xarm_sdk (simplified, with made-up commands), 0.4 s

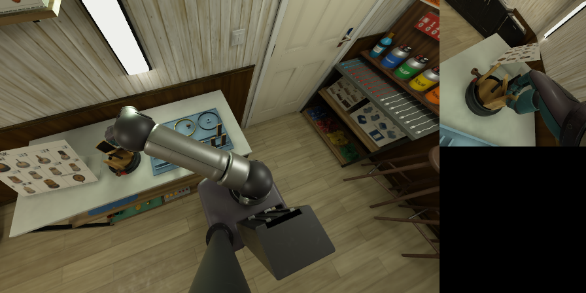R 528 513 206, 11 17 -98, -1 99 17, 7, tips 15 35 125, 24 56 126, 7 58 126, -10 42 57, -22 42 52. Base. Camera 1 135 918, 41 -15 -90, -35 -94 0
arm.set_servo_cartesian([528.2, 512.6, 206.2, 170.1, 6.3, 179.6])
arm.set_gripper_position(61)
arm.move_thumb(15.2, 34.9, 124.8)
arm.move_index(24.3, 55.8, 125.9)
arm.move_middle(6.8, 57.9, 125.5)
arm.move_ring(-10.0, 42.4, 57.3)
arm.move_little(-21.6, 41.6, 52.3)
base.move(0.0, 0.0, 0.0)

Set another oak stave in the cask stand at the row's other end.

arm.set_servo_cartesian([528.8, 505.6, 201.3, 170.0, 6.3, 179.5])
arm.set_gripper_position(0)
arm.move_thumb(16.1, 42.4, 122.9)
arm.move_index(22.9, 51.5, 124.3)
arm.move_middle(6.0, 55.0, 124.2)
arm.move_ring(-10.2, 41.7, 57.5)
arm.move_little(-21.3, 41.6, 52.4)
